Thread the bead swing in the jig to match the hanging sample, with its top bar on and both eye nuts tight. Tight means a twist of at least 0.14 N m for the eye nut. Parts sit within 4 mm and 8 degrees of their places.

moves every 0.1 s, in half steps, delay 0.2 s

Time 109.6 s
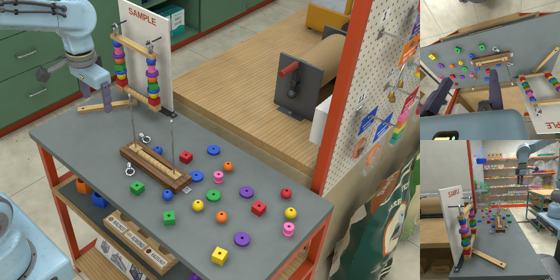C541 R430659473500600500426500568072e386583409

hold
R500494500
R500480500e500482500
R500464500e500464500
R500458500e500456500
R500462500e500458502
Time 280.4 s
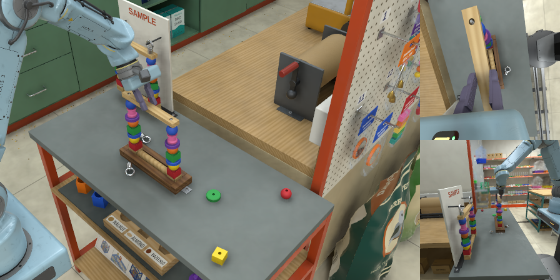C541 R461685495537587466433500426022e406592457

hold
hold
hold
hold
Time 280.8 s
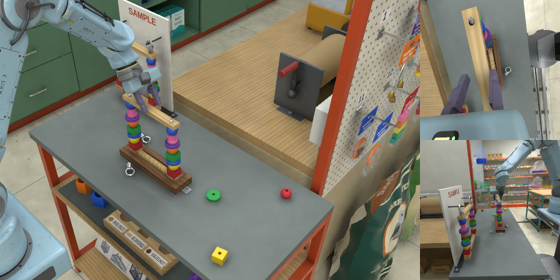C541 R461686495537587466433500426038e406592458

R492478500
R484456502
R482450510500502498500
R483460524497502497492
R475478553
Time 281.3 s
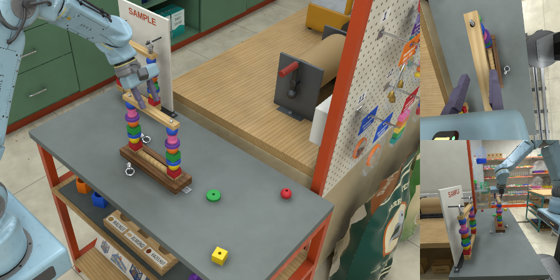C541 R459680495537587466433500426038e404590455

R465492573495500497500
R459500591495500495500
R455504594495502495500
R458518587495502495500
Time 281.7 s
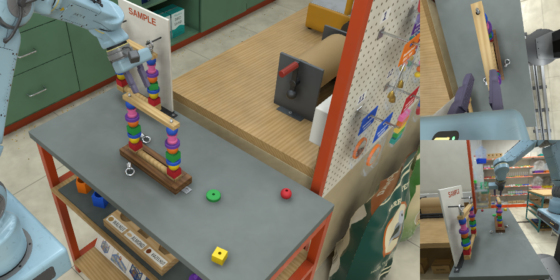C541 R453675507539585464432500426030e401595463

R462538580495500495500
R470564566495500495500
R476584550497502495500
R485598534497502495500
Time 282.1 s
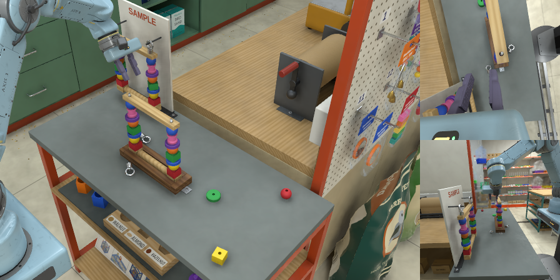C541 R444681526542582460432500427030e397608478

R489604523495500495500
R493606516495500495500
R497608513497500495500
R498602509497502495500
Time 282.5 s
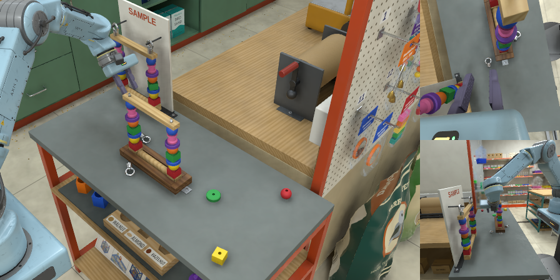C541 R441702533545578457431499428030e397623489

R499594506495502495500
R503578503
R506558499500500498500
R505532497500500498500
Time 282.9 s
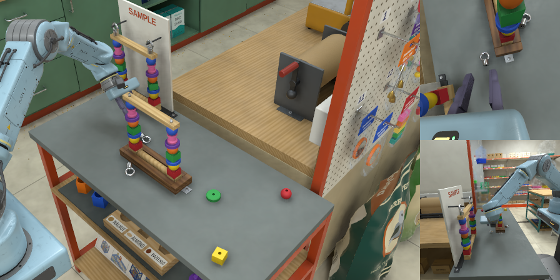C541 R440724535547575453430499428030e397638496

R504516499
hold
hold
hold
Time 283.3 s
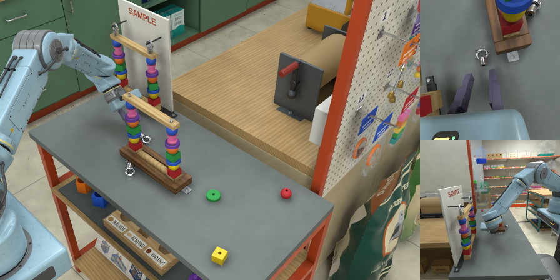C541 R441731534548574453430500428030e397642498

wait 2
R507514494500502500500
R516528490500504500500
R520536487500504500500
R518536490
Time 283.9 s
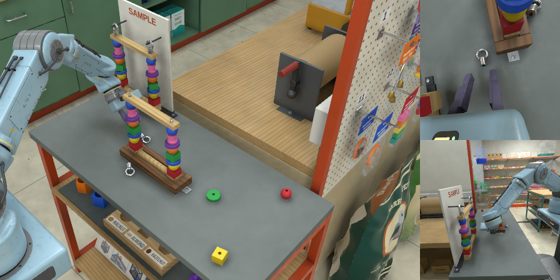C541 R443733533547574452429500429030e399643498

R515528493
R512518497500500500470
R506508501
R503502503
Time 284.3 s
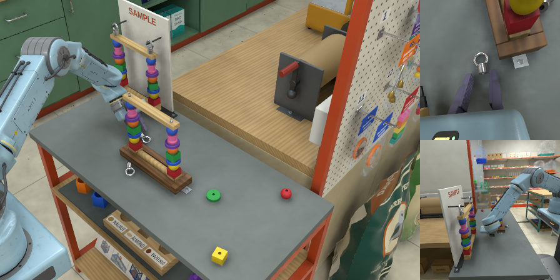C541 R446739532547574452428500430030e401647499

hold
R502500500
hold
R500500500
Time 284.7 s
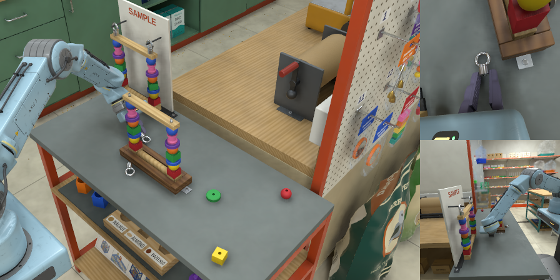C541 R447740532547574452428500430017e402648499

hold
hold
R495478503
R485458507500498500500
R469454517500488500500
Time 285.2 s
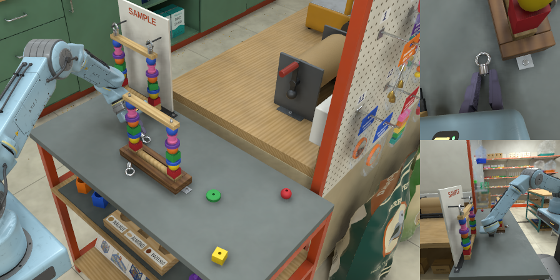C541 R447739532547574452428500430016e401647499

R451462527500478500500
R433476538500470500500
R421490542500466500500
R420508544500466500500
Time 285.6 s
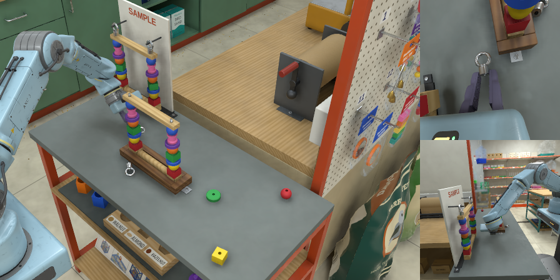C541 R438730537552574458437500423016e393640498

R427520541500466500500
R445534531500472500500
R466542520500478500500
R486536511500486500500
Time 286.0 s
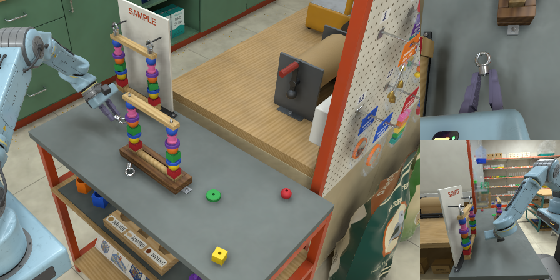C541 R422733545561574472459500409016e382642499

R497522503500492500500
R500510500
hold
hold
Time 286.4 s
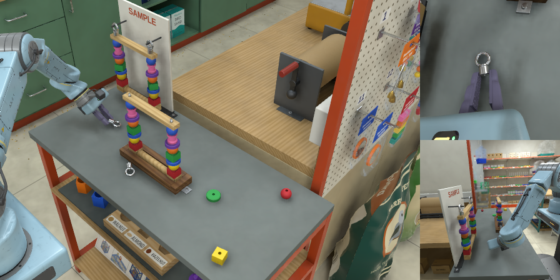C541 R419739547563574478467499406016e381645500

hold
R502500500500500500513
hold
R500500500
hold
